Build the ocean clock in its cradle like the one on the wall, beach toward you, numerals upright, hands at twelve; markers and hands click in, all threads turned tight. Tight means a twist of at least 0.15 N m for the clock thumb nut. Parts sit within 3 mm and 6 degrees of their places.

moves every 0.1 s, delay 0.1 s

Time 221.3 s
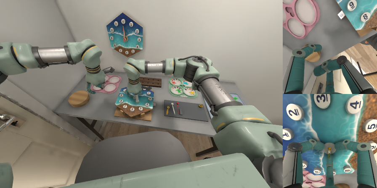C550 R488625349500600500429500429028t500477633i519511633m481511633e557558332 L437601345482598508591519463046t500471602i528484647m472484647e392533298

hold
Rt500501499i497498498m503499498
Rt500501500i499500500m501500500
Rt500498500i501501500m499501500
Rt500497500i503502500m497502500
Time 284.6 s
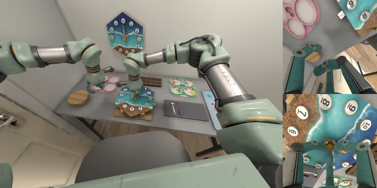C550 R489619349500600500527500596023t500481632i517510632m483510632e554538332 L437601345482598508591519463046t500472602i528484647m472484647e392532298

hold
hold
Rt500504500i497498500m504498500
Rt500505500i496498500
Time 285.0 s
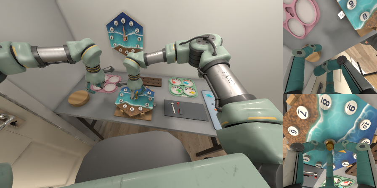C550 R489619349500600500527500596023t500481632i517510632m483510632e554538332 L437601345482598508591519463046t500472602i528484647m472484647e392532298

Ri496498500m504498500
Rt500504500i496497500m504498500
Rt500503500i496497500m504498500
Rt500502499i496498498m504498498
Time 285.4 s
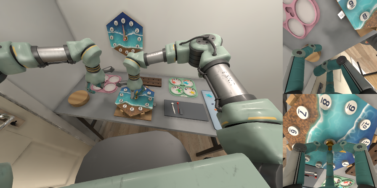C550 R489619349500600500527500596012t500486632i512507633m488507633e554538332 L437601345482598508591519463046t500471602i528484647m472484647e392532298

Rt500502500i498499500m502499500
Rt500503498i495497496m505497496
R500499499t500501501i500500501m500500501
R500500499t500503499i496497498m504497498
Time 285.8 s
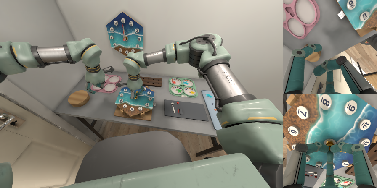C550 R489619349500600500527500596004t500489631i508505631m492505631e554538332 L437601345482598508591519463046t500472602i528484647m472484647e392532298

R500501499t500499501i502501502m498501502
R500503499t500499501
R500503498i503502502
R500503498500498500500
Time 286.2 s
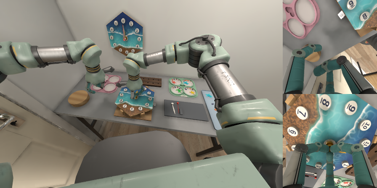C550 R489619349500600500527500596004t500489632i509505632m491505632e554539332 L437601345482598508591519463046t500471602i528484647m472484647e392532298

R501501499500497500500
R501501499500496500500
Rt500499501
hold
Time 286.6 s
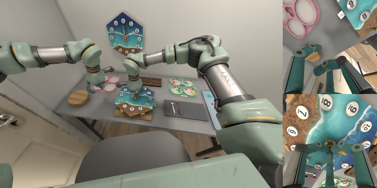C550 R488620349500600500524500597005t500489632i509505632m491506632e553539332 L437600346482598508591519463046t500472602i528484647m472484647e392532299

Rm499500501
Rt500498501
hold
R501502499t500498502m499501502
R501504498i502501502
R501506498m498501502
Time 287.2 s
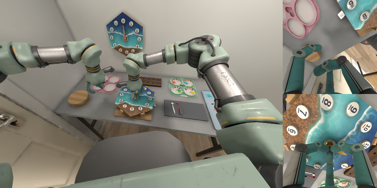C550 R488620349500600500523500597006t500489632i509505632m491505632e553539332 L437601346482598508591519463046t500472602i528484647m472484647e392532299

R501508498
R501509498m498501502
hold
R501506499
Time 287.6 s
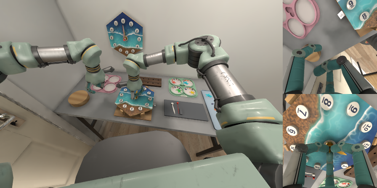C549 R488620349500600500523500597006t500489632i509506632m490506632e553539332 L436600346482598508591519463046t500471602i528484647m472484647e392532299

R501502499t500497503
R501498499m498501503
R501494498i503501503
R501489498
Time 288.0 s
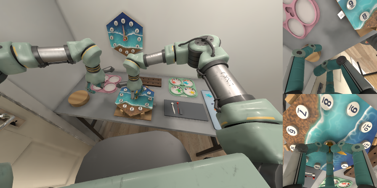C549 R488620349500600500523500597006t500489632i510505632m490505632e553539332 L436601346482598508591519463046t500472602i528484647m472484647e392532299

R501485498t500498502
R503483499t500501499i499500499m500500499
R506484500m501500498
R507488500t500502498
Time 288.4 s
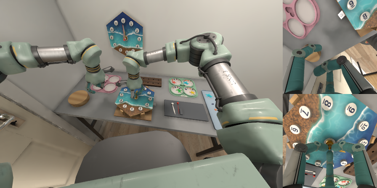C550 R489616349500600500523500597010t500487634i512506634m489506634e554536331 L437601345482598508591519463046t500471602i528484647m472484647e392532298

Rm501500499
hold
hold
hold
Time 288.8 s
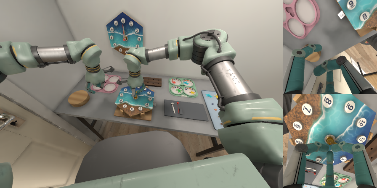C550 R490614349500600500523500597008t500488633i511506633m490506633e555535331 L437600346482598508591519463046t500472602i528484647m472484647e392532298

R508498498500506500500t500496500i503502499m496502500
R516497498501514500500t500491500i507504499m492504500
R530497497501530500500
R541498495500545500500
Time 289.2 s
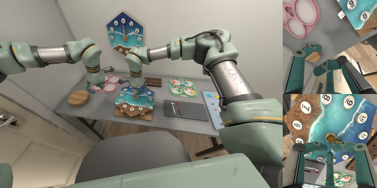C550 R493614349500600500531500595018t500483633i514508632m485508632e557535331 L437601345482598508591519463046t500472602i528484647m472484647e392532298

R549498494500558500500
R553499493500564500500
R554499493500566500500
R554499493500567500500
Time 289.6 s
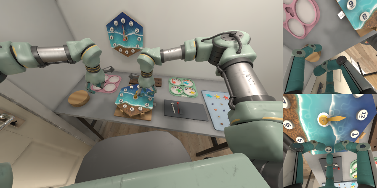C550 R507613348500600500580500560025t500479633i518510632m482510633e571535329 L437600345482598508591519463046t500471602i528484647m472484647e392532298

R554499493500567500500
R554499493500568500500
R554499493500568500500
R554499493500568500500
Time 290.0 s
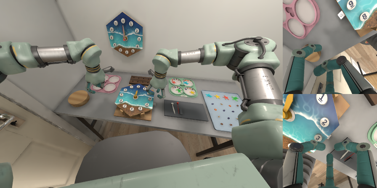C550 R524613346500600500600500492025t500479633i518510632m482510633e587538324 L436600346482598508591519463046t500472602i528484647m472484647e391532298

R554500494500567500500
R553502494500567500500
R550510494499567500500
R544519494499567500500
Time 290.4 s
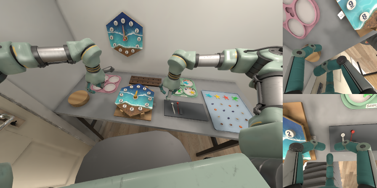C550 R541614344499600500568501427025t500479633i518510632m482510633e603542316 L436600346482598508591519463046t500471602i528484647m472484647e391532299

R533531495499567499500
R521539497500564499500
R510538498500553499500
R504531498500539500500
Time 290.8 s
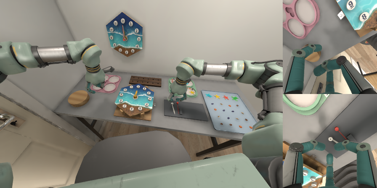C550 R551624343500600500503500400025t500479633i518510632m482510633e611550309 L436600346482598508591519463046t500472602i528484647m472484647e391532299

R501519499501523500500
R500509499501512500500
hold
hold
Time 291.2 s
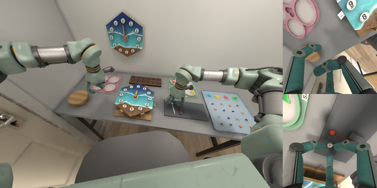C550 R552630343500600500476500403025t500479633i518510632m482510633e612556309 L436601346482598508591519463046t500471602i528484647m472484647e391532299

hold
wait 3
R498498498
hold
hold
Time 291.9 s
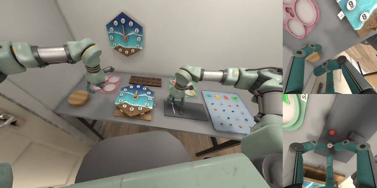C550 R552631343500600500476500403025t500479633i518510632m482510633e612556309 L436600346482598508591519463046t500471602i528484647m472484647e391532299

hold
hold
R499503499
R499508499
R500513499
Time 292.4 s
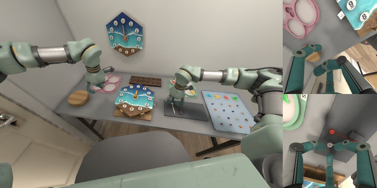C550 R552631343500600500476500403025t500479633i518510632m482510633e612556309 L436600346482598508591519463046t500471602i528484647m472484647e391532299

R500514499
R500512499
R500509499
R500505499
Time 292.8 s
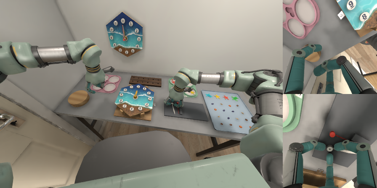C550 R552635343500600500476500403025t500479633i518510632m482510633e612559309 L436600346482598508591519463046t500472602i528484647m472484647e391532299

hold
R499500499
hold
hold
hold
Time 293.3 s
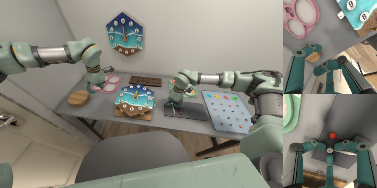C550 R552636343500600500476500403025t500479632i518510632m482510632e611559309 L436600346482598508591519463046t500471602i528484647m472484647e391532299

Rt500506500i496498500m504498500
hold
Ri496498500m504498500
Rt500504500i496498500m504498500
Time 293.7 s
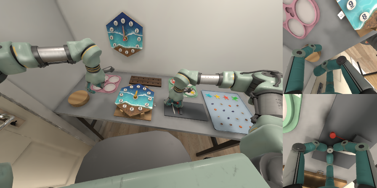C550 R552636343500600500476500403018t500484632i515509632m485509632e611559309 L436601346482598508591519463046t500471602i528484647m472484647e391532299

Rt500503500i496498500m504498500
Rt500504500i496498500m504498500
Rt500499500i501500500m504497500
Rt500501499i498498498m502499498
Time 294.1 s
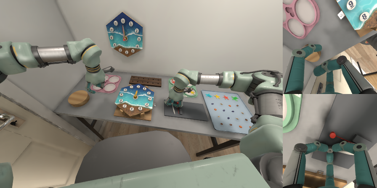C550 R552636343500600500476500403012t500487633i512508633m488507633e611559309 L436600346482598508591519463046t500472602i528484647m472484647e391532299

Rt500503497i495497496m504497496
Rm504498496
R500497499t500504498
R500494499m504498498
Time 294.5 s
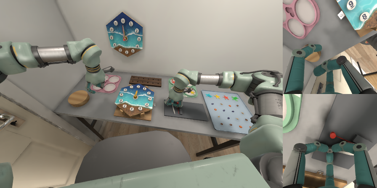C550 R552637343500600500476500403010t500487632i512507631m489506631e611559309 L436601346482598508591519463046t500471602i528484647m472484647e391532299

R500488499500498500500
R499482499500496500500
R499474499500486500500e498482503
R499465499500472500500
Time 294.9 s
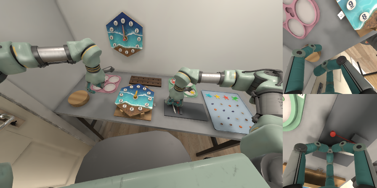C550 R552633343500600500478500402010t500488632i512507631m488507632e612558309 L436600346482598508591519463046t500472602i528484647m472484647e391532299

R495458499500458500500
R487453500500446500500
R475457501500440499500
R461466502500436500500
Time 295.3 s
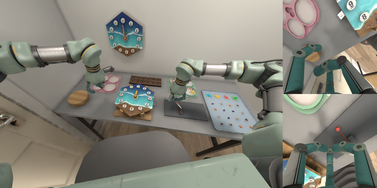C550 R551622343500600500515500401010t500488632i512507631m488507632e611549309 L436600346482598508591519463046t500471602i528484647m472484647e391532299

R451479503500435499500
R445489504500434500500
R443495504500434500500
R442497504500434500500
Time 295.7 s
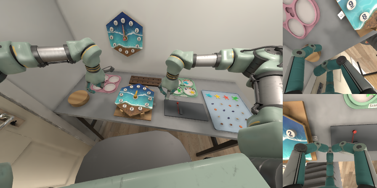C550 R535614345500600500581500441010t500488632i512507631m488507632e601542317 L436600346482598508591519463046t500472602i528484647m472484647e391532299

R442498503500434500500
R442498504500435500500
R442499504500435501500
R442499504500435501500
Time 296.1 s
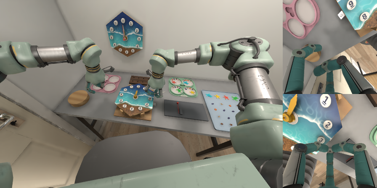C550 R517614346501600500600499509010t500488632i512507631m488507632e584538325 L436600346482598508591519463046t500471602i528484647m472484647e392532298

R442499504500435501500
R443499504500436501500
R450499503501443501500
R460500502501456501500
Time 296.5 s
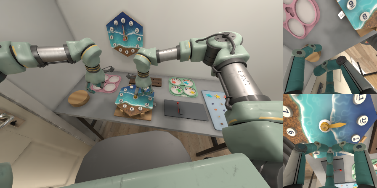C550 R499614348500600499570500571010t500488632i512507631m488507632e567536330 L437600346482598508591519463046t500471602i528484647m472484647e392532298

R473500501501471500500
R486500500500484500500
hold
hold
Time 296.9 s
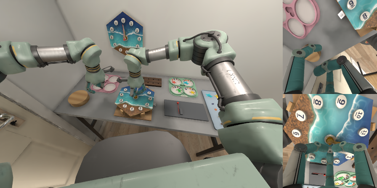C550 R490614349500600500544500590010t500488632i512507631m488507632e556536331 L437600345482598508591519463046t500472602i528484647m472484647e392532298

R501499499
hold
R500499499
R498500499
R496501498501501500500
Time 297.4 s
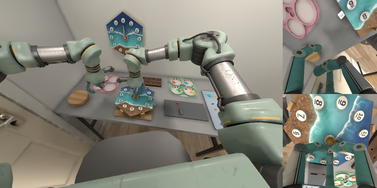C550 R490614349500600500543500590010t500488632i512507631m488507632e555536331 L437600345482598508591519463046t500471602i528484647m472484647e392532298

R496502498
R497502498
hold
R500501499
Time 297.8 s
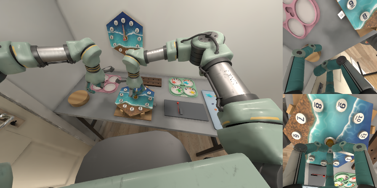C550 R489615349500600500544500590010t500488632i512507631m488507632e554536331 L437600345482598508591519463046t500472602i528484647m472484647e392532298

Ri496498498m504497497
hold
hold
hold
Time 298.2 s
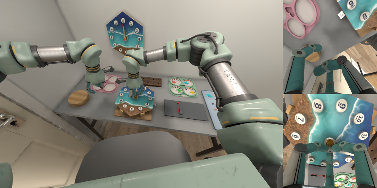C550 R488616349500600500544500590010t500488632i512507632m488507632e554537331 L437600345482598508591519463046t500471602i528484647m472484647e392532298

hold
hold
R502499498
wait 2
R502499499
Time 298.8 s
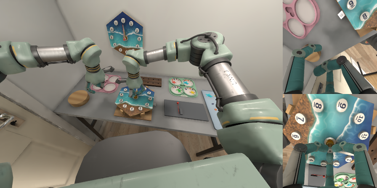C550 R489616349500600500544500590010t500488632i512507632m488507632e554537331 L437600345482598508591519463046t500471602i528484647m472484647e392532298

hold
hold
hold
R500499499500502500500
R499499499500504500500
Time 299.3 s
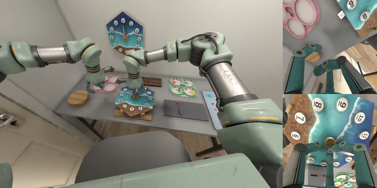C550 R489616349500600500544500590010t500488632i512507632m488507632e554537331 L437600345482598508591519463046t500471602i528484647m472484647e392532298

R499500499
R500501499
R500502499
R501502499
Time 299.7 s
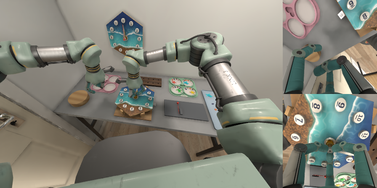C550 R489616349500600500547500588010t500488632i512507632m488507632e554537331 L437600345482598508591519463046t500472602i528484647m472484647e392532298

hold
R501501499
hold
hold
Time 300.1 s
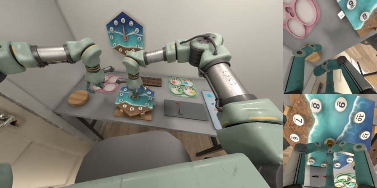C550 R489617349500600500547500588010t500487632i512507632m488506631e554537331 L437600346482598508591519463046t500471602i528484647m472484647e392532298

hold
hold
R501500499
R501502499
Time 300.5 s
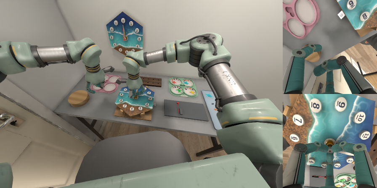C550 R489617349500600500547500588010t500487632i512507632m488506631e554538332 L437600346482598508591519463046t500472602i528484647m472484647e392532298

R501504499i497497498
R501505499
hold
R500502499
